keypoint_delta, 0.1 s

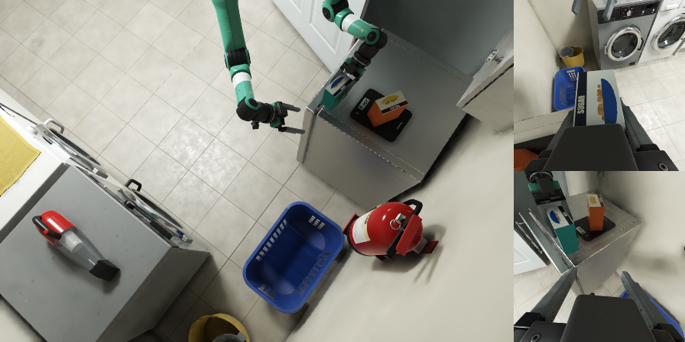R 86 1177 513, 74 67 11, 15 0 -99, 80. L 238 1242 661, -54 67 -51, -69 0 73, 55. Base. Camera 1377, -6 96 26, 100 6 0

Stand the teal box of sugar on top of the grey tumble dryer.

R500500499 L500499499503500497497500503 B521482476
